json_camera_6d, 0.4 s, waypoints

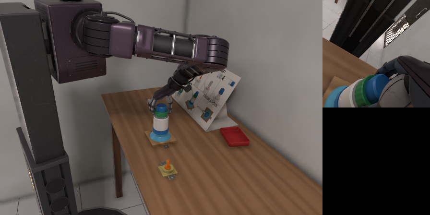R 0 16 1046, -3 88 47, -99 2 -11, 49, tips 13 8 105, 17 70 105, 3 70 105, -11 64 102, -23 66 92. Base. Camera 637, 3 -88 -47
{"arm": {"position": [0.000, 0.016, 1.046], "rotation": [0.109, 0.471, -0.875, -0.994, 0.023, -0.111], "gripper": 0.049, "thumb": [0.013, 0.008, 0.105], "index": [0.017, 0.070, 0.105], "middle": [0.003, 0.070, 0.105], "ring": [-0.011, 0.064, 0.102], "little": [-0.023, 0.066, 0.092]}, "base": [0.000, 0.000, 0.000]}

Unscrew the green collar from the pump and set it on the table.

{"arm": {"position": [0.000, 0.015, 1.046], "rotation": [0.882, 0.247, -0.400, -0.469, 0.400, -0.787], "gripper": 0.034, "thumb": [0.013, 0.022, 0.104], "index": [0.018, 0.062, 0.104], "middle": [0.003, 0.066, 0.105], "ring": [-0.011, 0.064, 0.102], "little": [-0.023, 0.066, 0.092]}, "base": [0.000, 0.000, 0.000]}
